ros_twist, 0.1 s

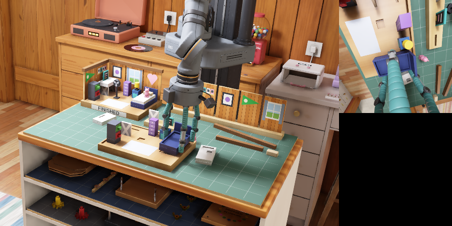R 479 410 56, 0 -5 -100, -59 -81 4, 81. Base. Camera 1374 1336 681, -62 -68 -38, -76 65 7

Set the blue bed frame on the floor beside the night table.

twist: {linear: {x: -0.004, y: 0.000, z: -0.013}, angular: {x: 0.00, y: 0.00, z: -0.05}}
gripper: {position: 0.076}
cmd_vel: {linear: {x: 0.000, y: 0.000}, angular: {z: 0.00}}
